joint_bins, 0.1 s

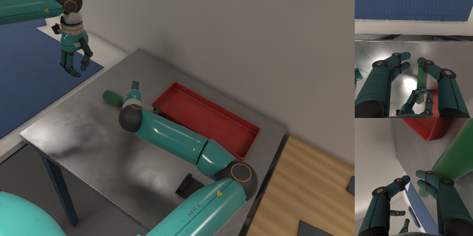R joints 117 58 -77 116 -143 60 82, 628 10 62, 76 40 -51, -50 -13 -85, 12, tips 0 -16 146, 12 12 146, -12 14 146. L joints 141 63 -93 76 -67 95 31, 598 196 110, 0 0 -100, 98 -19 0, 14, tips 0 17 145, 12 -15 146, -12 -15 146. Torso joints 314. Base. Camera 49 -288 725, 64 15 -75, 39 -91 15

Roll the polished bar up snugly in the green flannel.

129 128 129 127 130 127 126 30 128 128 128 128 128 128 128 128 128 128 128 128 128 128 128 128 29 128 128 128 128 128 128 128 128 128 128 128 128 128
